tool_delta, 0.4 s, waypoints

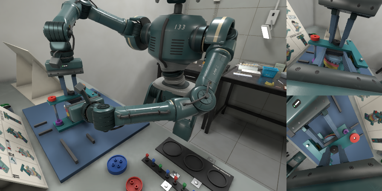R -270 249 501, 0 100 0, -90 0 -43, 25. L -249 283 481, -70 17 69, 70 1 71, 51. Base. Camera 1249, 1 46 89, 100 -3 0

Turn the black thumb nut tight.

R500500499500500500515 L500500500501500500491 B500500500
